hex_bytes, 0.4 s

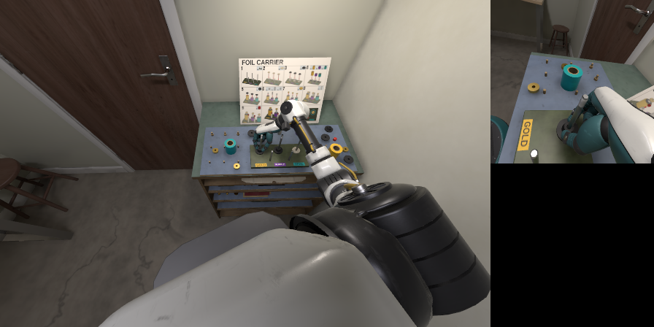R 69 620 457, -15 93 -35, -92 0 39, 6, tips 16 32 124, 16 61 125, 7 44 64, -10 42 57, -22 41 52. Base. Camera 672, 0 86 52, 100 0 0

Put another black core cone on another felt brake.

82D80479380081E81FF1F7F57A38137F6852814800800800800800800800800800800800800
